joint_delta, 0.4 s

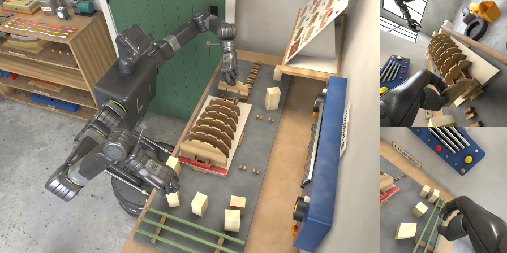R joints 146 78 -92 99 -88 93 -160, 455 -440 241, 3 0 -100, 100 0 3, 16, tips 15 32 124, 24 62 125, 7 62 125, -10 40 66, -21 39 60. L joints 122 63 -85 111 116 -63 -48, 486 187 153, 42 -3 -91, 0 100 -3, 2, tips 15 -39 124, 24 -55 125, 7 -55 125, -10 -43 56, -22 -41 51. Torso joints 159. Base. Camera 755 -819 1071, -30 58 -76, 92 37 -8

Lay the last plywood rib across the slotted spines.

R500500500500500500500499t500500500i500500500m500499500r500501499l500500499 L493473501553459542583499t502489496i499507497m499505497r500500500l500500500 B500500500
